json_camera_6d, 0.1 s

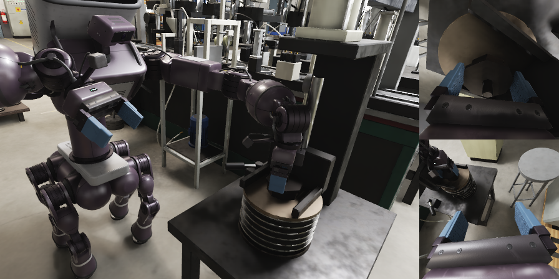R -183 -23 528, 73 68 2, -33 39 -86, 93. L 193 106 707, -6 91 42, 40 -36 84, 88. Camera 573, 6 -90 -43
{"right": {"position": [-0.183, -0.023, 0.528], "rotation": [0.591, -0.625, -0.510, -0.334, 0.386, -0.860], "gripper": 0.093}, "left": {"position": [0.193, 0.106, 0.707], "rotation": [-0.913, -0.216, 0.346, 0.405, -0.362, 0.840], "gripper": 0.088}}

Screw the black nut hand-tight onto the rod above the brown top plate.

{"right": {"position": [-0.183, -0.024, 0.528], "rotation": [0.590, -0.626, -0.510, -0.334, 0.386, -0.860], "gripper": 0.093}, "left": {"position": [0.193, 0.105, 0.708], "rotation": [-0.868, -0.250, 0.428, 0.494, -0.356, 0.793], "gripper": 0.078}}
